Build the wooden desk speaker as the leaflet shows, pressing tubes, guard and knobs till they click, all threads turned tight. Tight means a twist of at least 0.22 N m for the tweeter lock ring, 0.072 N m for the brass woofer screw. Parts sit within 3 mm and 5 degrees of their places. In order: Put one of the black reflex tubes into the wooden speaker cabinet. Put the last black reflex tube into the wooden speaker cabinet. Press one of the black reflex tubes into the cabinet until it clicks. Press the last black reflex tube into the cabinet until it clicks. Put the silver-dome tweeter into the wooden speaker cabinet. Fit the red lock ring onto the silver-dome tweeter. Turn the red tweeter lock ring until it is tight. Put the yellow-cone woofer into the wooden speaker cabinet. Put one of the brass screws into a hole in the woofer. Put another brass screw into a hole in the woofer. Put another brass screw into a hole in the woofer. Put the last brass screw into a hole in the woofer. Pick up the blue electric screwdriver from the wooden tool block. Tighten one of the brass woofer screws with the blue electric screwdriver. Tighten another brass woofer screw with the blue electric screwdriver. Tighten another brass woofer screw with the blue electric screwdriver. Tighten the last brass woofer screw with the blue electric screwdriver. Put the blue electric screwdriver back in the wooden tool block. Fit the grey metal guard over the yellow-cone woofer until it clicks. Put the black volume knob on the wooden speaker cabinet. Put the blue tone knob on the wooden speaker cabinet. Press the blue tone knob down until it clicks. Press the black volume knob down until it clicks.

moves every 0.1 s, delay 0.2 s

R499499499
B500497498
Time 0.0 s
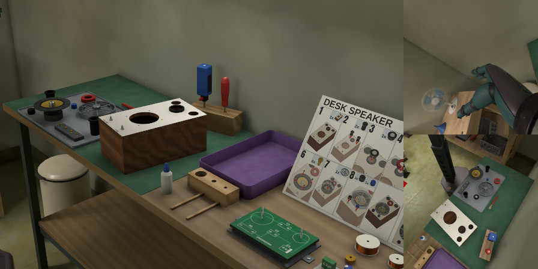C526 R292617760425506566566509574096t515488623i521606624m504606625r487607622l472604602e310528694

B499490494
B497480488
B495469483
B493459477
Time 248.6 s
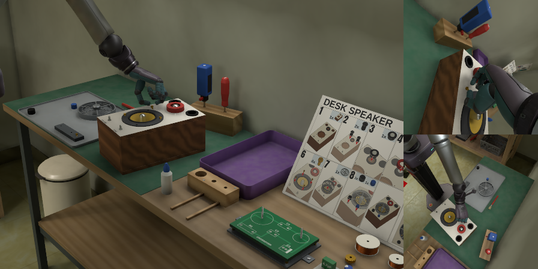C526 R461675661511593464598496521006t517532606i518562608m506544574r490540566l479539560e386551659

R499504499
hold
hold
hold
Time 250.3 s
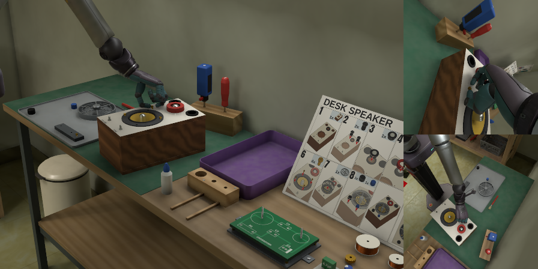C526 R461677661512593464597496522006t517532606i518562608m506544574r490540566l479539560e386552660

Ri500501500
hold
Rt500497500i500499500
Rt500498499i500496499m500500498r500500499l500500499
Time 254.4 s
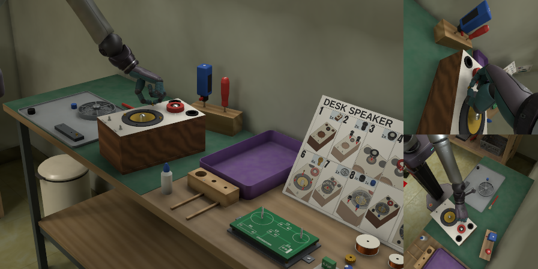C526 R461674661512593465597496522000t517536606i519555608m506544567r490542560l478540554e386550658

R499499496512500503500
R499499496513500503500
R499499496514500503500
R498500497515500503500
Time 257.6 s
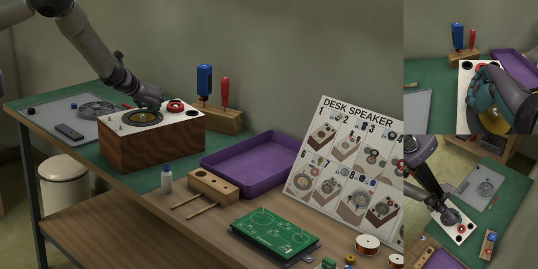C526 R459676660494586550598496519000t517536606i519554608m506544567r490542560l478540554e411568573

R499499498496500499500
R499499499494500499500
R499498500492500499500
R498498499492500498500
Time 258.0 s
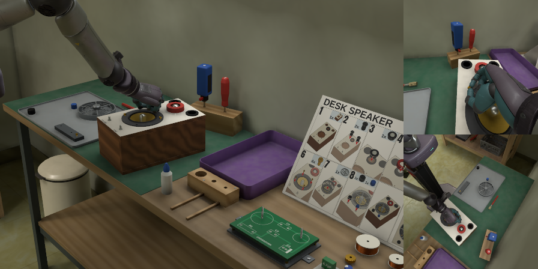C526 R458676660494587548598496519000t517536606i519555608m506544567r490542560l478540554e411567574

R499497499491500498500
R499498498491500498500
R499498499492500498500
R499498499493500498500t500502499i500498499r500500499l501501500
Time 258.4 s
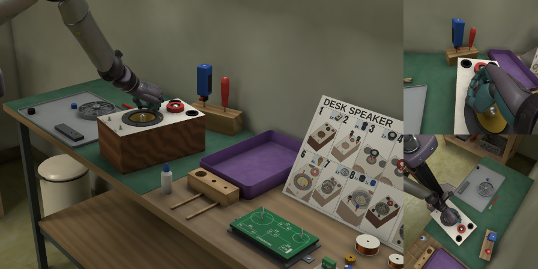C526 R458676659496591541598496519000t517536606i519554608m506544567r490542560l478540554e411560583

R499498499494500499500
R499499500496500499500t500503501i500498501m500499508r500498507l501499506
R499499500
Rt500503501i500499501r500499506l500499505
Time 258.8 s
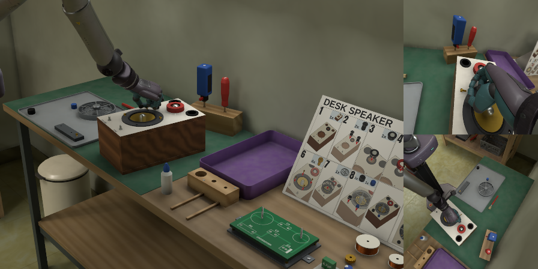C526 R459675659498595532598496519000t518539605i519552607m506544567r490542559l479540554e410554592

R499499499t500499500
Rt501502499i501497498m500501499r500501499l500500499
Rm500500497r500500497l500500497
Rt501503499i501496498m500500497r500500497
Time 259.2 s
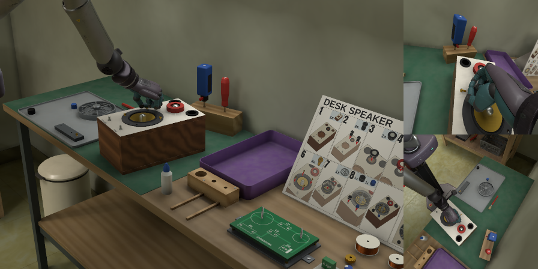C526 R459675658498595530598496519000t517540607i519552608m506543574r490540566l479539560e410554594

Rt500502499i500497499m500500497r500500497l501500497
R499497500499499499500t500501499i500499499l501500499
R498493501496498498500t500497500i500504500m500500501r500500501l501500501
R497492502492496497500t500493501i499509500m500500502r500500502l500500502
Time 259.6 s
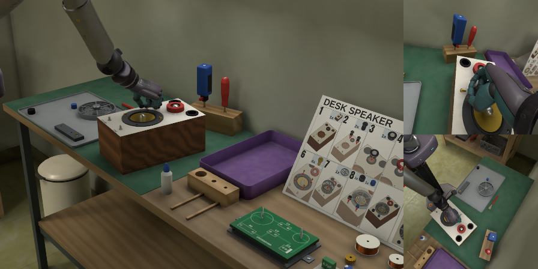C526 R459675658498595530598496519000t518540606i520551608m506543571r490540563l478539557e410554594

R496493504487494495500t500492502i498510500l500500503
R496496505483493494500t500494500m500500503r500500502
R496497506481492493500r500500502
R496498506481492493500i500501500
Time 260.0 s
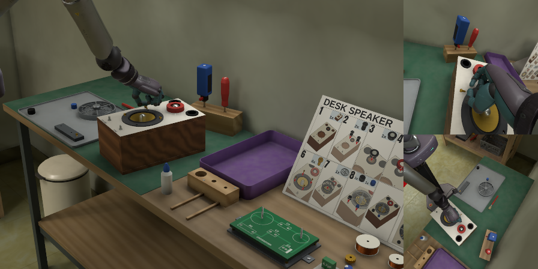C526 R458674659500598522597494524002t518534607i519559608m506543572r490540564l479539558e408549601

R496498505481491493500
R496499505481491493500
R496499505481491493500
R496499505482492493500
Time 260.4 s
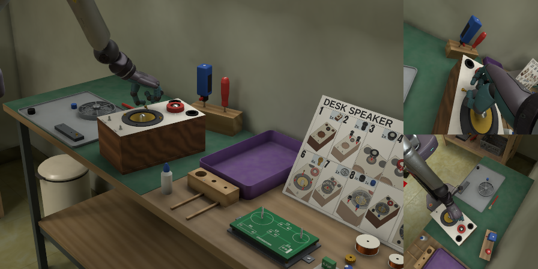C526 R457673660508600500593493535006t518532606i518562608m506543574r490540566l479539559e402544622

R496499504483492493500
R497500503485493494500
R498502502488495496500
R499504501492497497500
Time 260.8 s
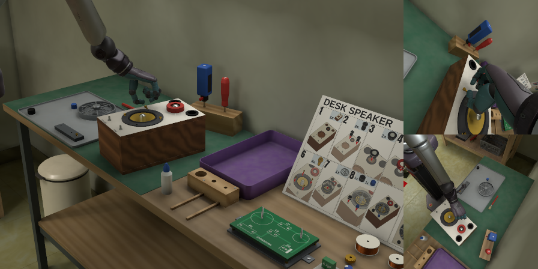C526 R457673661517596480589494546006t518532606i518562608m506543574r490540566l479539559e394543639

R499507500
R499509499
R499509499
R499506499
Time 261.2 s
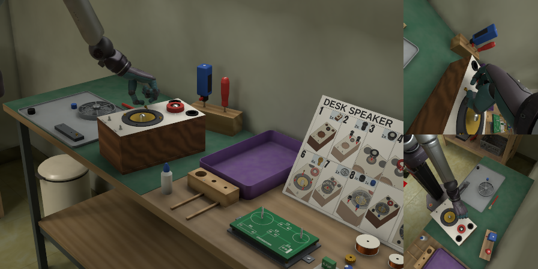C526 R456674662522593470586496551006t518532606i518562608m506543574r490540566l479539559e390545648

hold
hold
hold
hold
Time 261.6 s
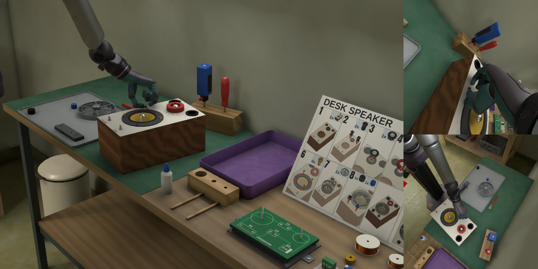C526 R456677662522593470586496551006t518532606i518562608m506543574r490540566l479539559e392547649

hold
hold
hold
R499500499
hold
hold
R499500498
hold
hold
R500500499
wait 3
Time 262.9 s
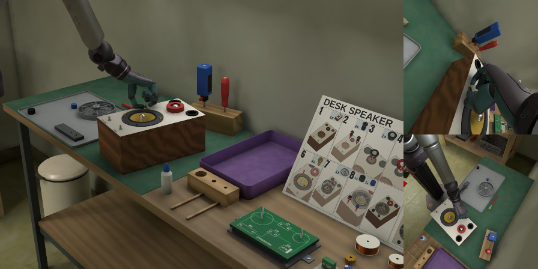C526 R456677661522593470586496551006t518531606i518562608m506543574r490540566l479539559e392547648

Rt500505500i501495500
hold
Ri500495500
Ri500495500
Rt500501500i500495500
Rt500498499i500499499
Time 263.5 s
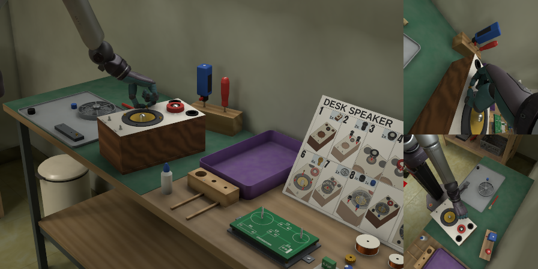C526 R456677661522593470586496551000t518535606i519558608m506543574r490540566l479539559e392547648

R499500499t500500498i500499498m500500497r500500498l500500498
Rr500500497
Rt500503500i500498500m500500497l500500497
Rm500500497r500500497
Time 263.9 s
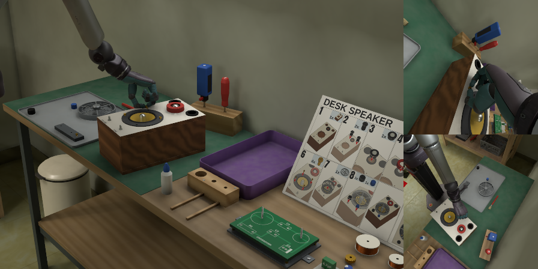C526 R456677661522593470586496551000t518535606i519555608m506543574r490540566l479539559e392547648

Rr500501498l500501498
Rm500500498r500501498
Rt501502499
hold
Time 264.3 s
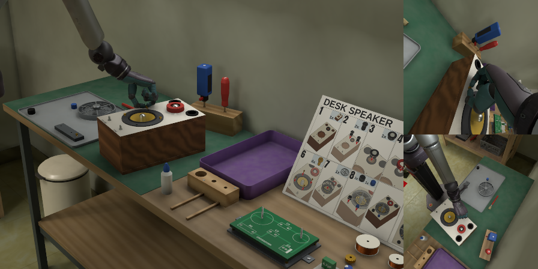C526 R456677661522593470586496551000t517536606i519555608m506543570r490540562l478539556e392547648

hold
hold
hold
hold
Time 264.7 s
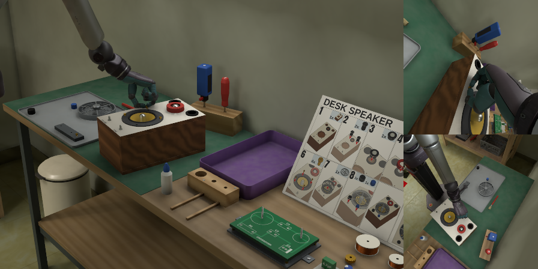C526 R456677661522593470586496551000t518536606i519555608m507543569r490541561l478540555e392547648

R499499499
R499498499
hold
R500497499i500497499
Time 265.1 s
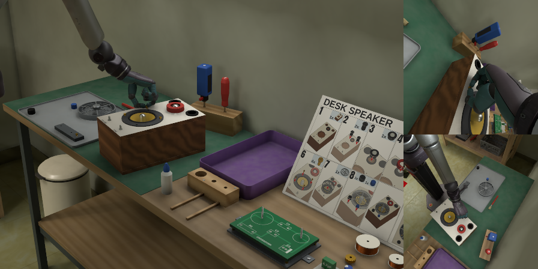C526 R456677661522593470586496551000t518536606i519555608m507543569r490541561l478540555e392547648

R500497499
R500496499
R499496499
R499496499
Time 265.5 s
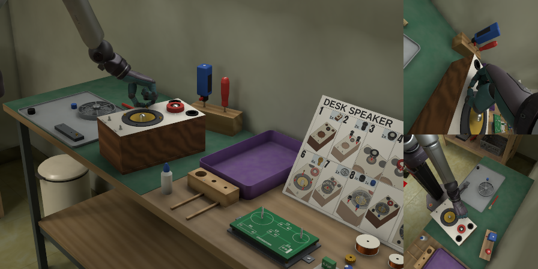C526 R456676661522593470586496551000t518536606i519554608m507543569r490541561l478540555e392547648

hold
hold
hold
hold
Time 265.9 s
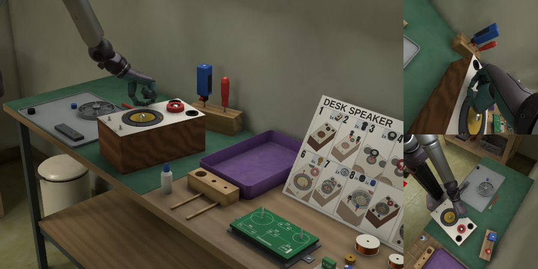C526 R456675661522593470586496551000t518536606i519554608m507543569r490541561l478540555e391546648

hold
R499498499500496500500
R499497498500492500500
R500497496500487500500
R500498495500485500500
R500499495500482500500
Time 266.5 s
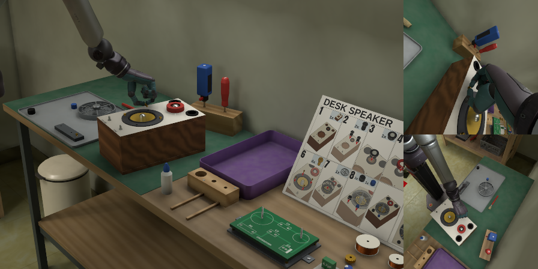C526 R456675661524593471583496556000t518536606i519554608m507543569r490541561l478540555e392545646

R499499495500481500500
R499499495501479500500
R499499495501478500500
R499500495501478501500e519506444
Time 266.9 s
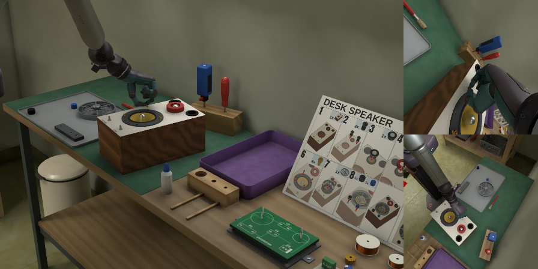C526 R456675660529592475571496570000t518536606i519554608m507543569r490541561l478540555e398544635

R499500495500478500500
R499500495501478500500
R499500495501478500500m500501499l501500499
R499500495501480500500
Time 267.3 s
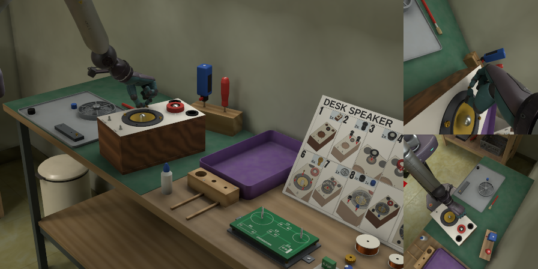C526 R456675659535593485547496588000t518536606i519554608m507543569r490541561l478540555e404545617

R499500496500482500500
R499500497500485500500r500500499
R499501497500488500500
R499501498501492500500
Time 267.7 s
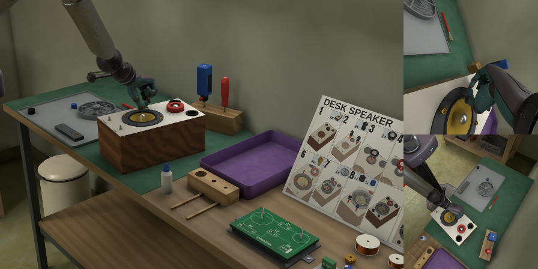C526 R456675658537593493527496596000t518536606i519554608m507544568r490541561l479540555e408550598

R499502499
hold
R499502500
hold
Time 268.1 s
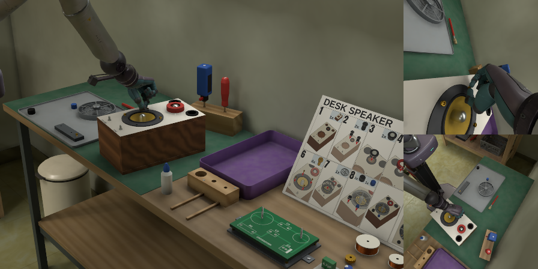C526 R457675657538593498516496599000t518536606i519554608m507544568r490541560l479540554e409556586

hold
hold
hold
hold
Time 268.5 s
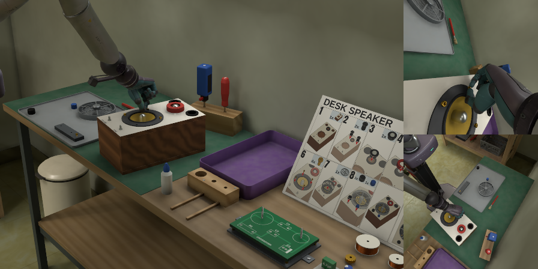C526 R457676657538593498516495599000t518536606i519554608m507544568r490541560l479540554e410557586

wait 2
R499499499
R499499498
hold
R498500499
hold
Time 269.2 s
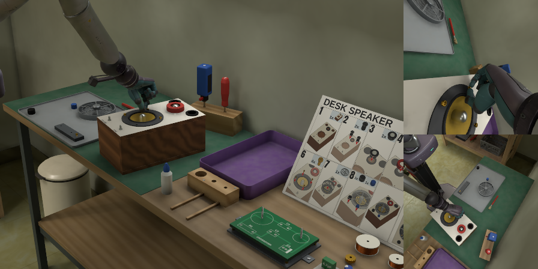C526 R457676657538593498516495599000t518536606i519554608m507544568r490541560l479540554e410557586

hold
hold
hold
hold
